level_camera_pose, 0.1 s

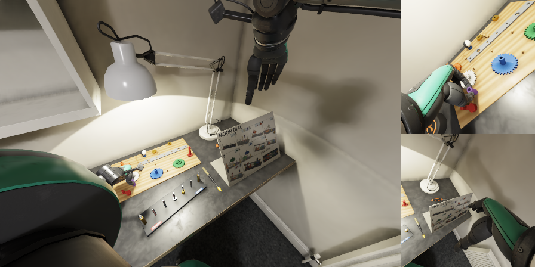R 147 147 369, 0 100 0, 47 0 88, 96, tips 15 -12 123, 21 106 124, 4 106 125, -13 107 122, -28 104 102. L -363 612 387, 1 100 -1, 36 -1 -93, 3, tips 14 -33 124, 16 -57 125, 7 -44 67, -10 -40 59, -21 -40 54. Base. Camera 671, -1 62 78, 100 2 0
R537537342500600500547500588096t500500500i500500500m500500500r500500500l500500500 L409653347501600499536499407003t500500500i500500500m500500500r500500500l500500500 B500500500

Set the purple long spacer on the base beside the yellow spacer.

L411645347501600499536499407000t502488497i502512496m500500498r500499498l500499498
